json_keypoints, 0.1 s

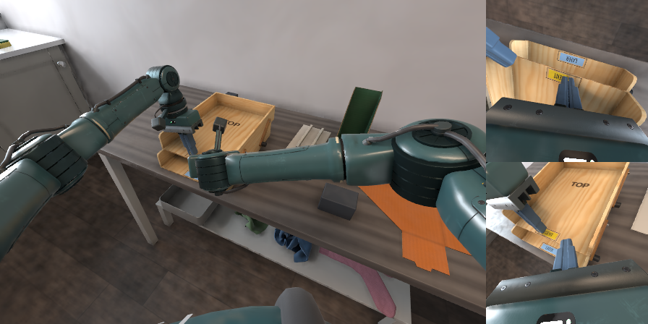R 535 181 105, 76 28 -58, 36 -93 1, 0. L 585 269 80, -7 -23 -97, 24 94 -24, 0. Base. Head 12 42. Camera 111 17 498, 73 15 -67, 21 -98 0
{"right": {"points": [443.4, 147.2, 174.3, 531.3, 190.7, 104.5, 538.5, 172.0, 104.7]}, "left": {"points": [593.4, 297.0, 196.6, 587.8, 278.5, 77.7, 582.9, 259.7, 82.5]}, "base": [0.0, 0.0, 0.000], "head": [0.208, 0.731]}

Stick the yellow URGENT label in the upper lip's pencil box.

{"right": {"points": [453.2, 163.6, 167.4, 541.2, 207.1, 97.5, 548.3, 188.4, 97.7]}, "left": {"points": [593.4, 297.1, 196.4, 587.9, 279.1, 77.4, 582.7, 259.2, 82.6]}, "base": [0.2, 0.2, 0.000]}
